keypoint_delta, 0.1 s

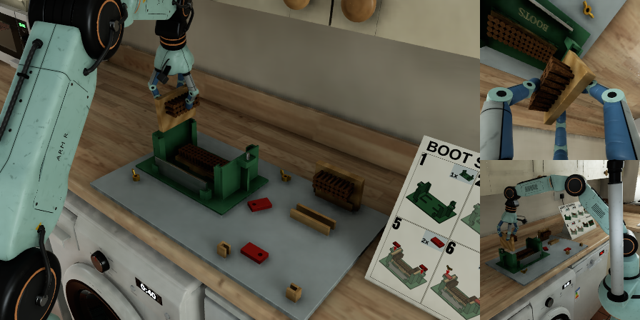R -152 457 1022, -4 97 23, -77 -18 62, 59, tips 0 -42 148, 29 19 147, -30 20 147. Base. Camera 658, 1 53 85, 100 -2 0

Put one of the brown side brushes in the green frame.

R500500500486498509509503491t500525494i493486496m507484496
